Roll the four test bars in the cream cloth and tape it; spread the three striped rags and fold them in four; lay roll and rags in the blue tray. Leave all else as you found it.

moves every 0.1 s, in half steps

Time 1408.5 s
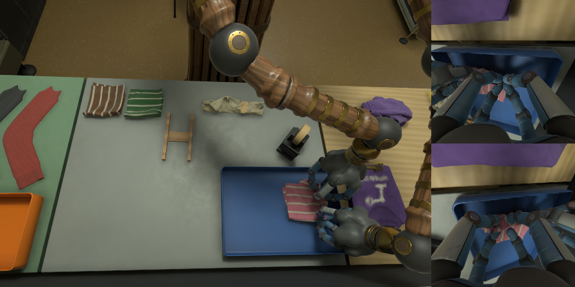C568 R604690286487594467433468433027t500478678i525500678m500525678r479500679e518598346 L604690261486596526568528432015t500517678i517500677m500482677r483500678e634587340

Lt500514502i516499502m501485502r486501501
Li507500501m500493501
Li501500501m500499501
R498496504
L499496502
R498496504
R498496504 L499494502
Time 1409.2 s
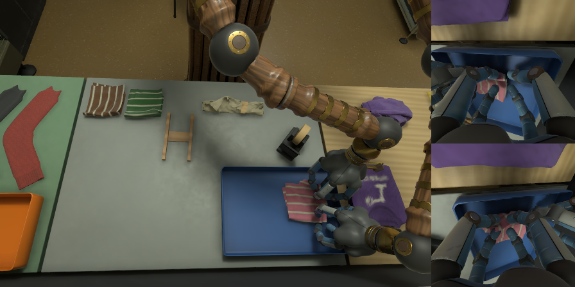C568 R604689286487594467433468433027t500478678i525500678m500525678r479500679e518598346 L604690261486596526568528432034t500527679i527500679m500473679r473500678e634587340

R500496504 L499494502
R500494504 L502494501
R500494504 L502494501
R500494504 L502492501
R502492505 L502492501
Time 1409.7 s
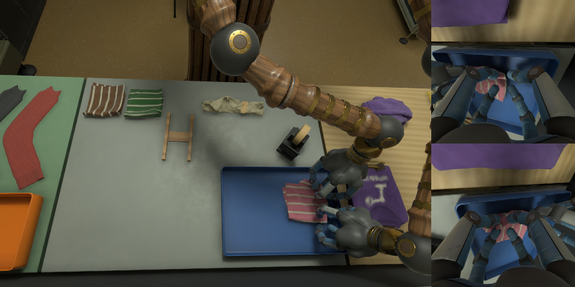C568 R605689287487594467433468433027t500478678i525500678m500525678r479500679e518598346 L605689261486596526568528432034t500527679i527500679m500473679r473500678e634586340

R502488505 L502488501
R502486505 L502486501
R502484505t500496501i501500501m500501501r495500501 L504482502
R500482504 L503480503
R498476506m500501500r496500500 L499476502
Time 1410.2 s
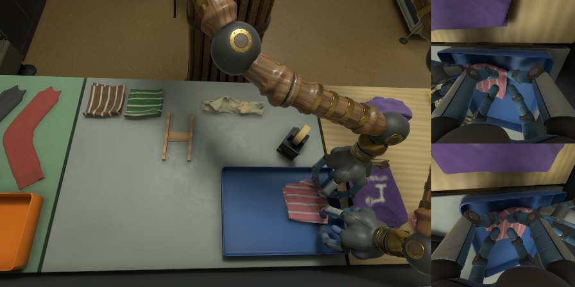C568 R606685287487594467433468433031t500475679i526500679m500526679r476500679e519597346 L606686260486596525568528432034t500527679i527500679m500473679r473500678e635585340

R496470505e497486492 L497472501
R495464507e494482489 L495466502e494482493
R493460506500500500500e494484489 L495460502e496478494
R494460508e495486491 L495456502e496480494
R495460507500500500500e499486493 L495458502
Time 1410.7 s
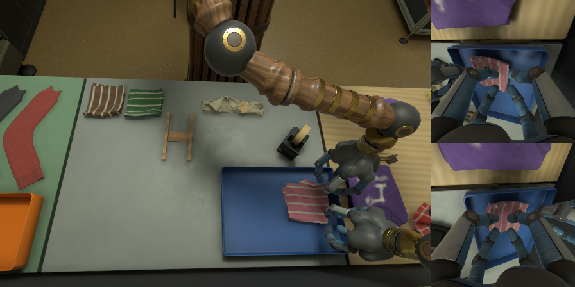C568 R605676289488594467433468433032t500474679i526500679m500526679r474500679e515593342 L606677260486596525568528432034t500527679i527500679m500473679r473500678e638579340

R496464505e500486494 L497464503
R496472505 L497474503
R496486505 L497486503
hold
hold
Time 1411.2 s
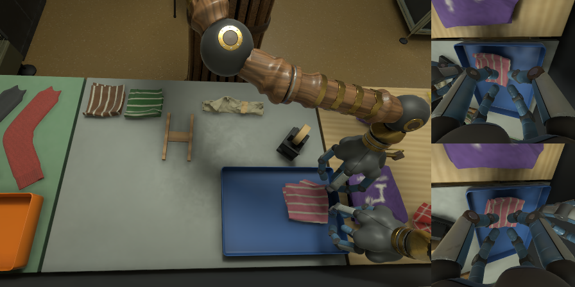C568 R605671289488594467433468433032t500474679i526500679m500526679r474500679e513591341 L605672259486596526568528432034t500527679i527500679m500473679r473500678e640576340

hold
R491484505502496501500t500498499i502500499m500502500r497500500 L496484505499496497500t500503500i503500500m500497500r498500500
R484472508503492499500t500492499i508500499m500508500r492500500 L496472509497492497500t500508500i508500500m500492500r492500500
R476460512505488498500t500491500i510500500m500510500r490500500 L495462513495488496500t500513500i514500500m500487500r487500500
R470456516507486499500 L493456517495486496500m500489500
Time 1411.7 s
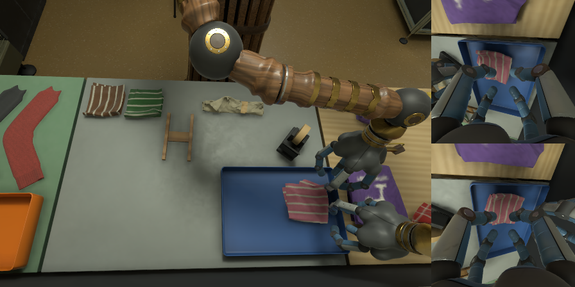C568 R601665291491595469438470428048t500466679i533500679m500533678r467500679e507591338 L605666261487597522573524436053t500537679i536500679m500464679r464500678e645574342

R463452515506484500500 L492452518495484496500t500506500e531472515
R461454516506484500500t500499500e453484478 L492452520495482496500
R457456519509484499500 L491456522495482496500
R455460520509484499500 L489460521494484498500
R452470521508486501500 L488468523494486498500
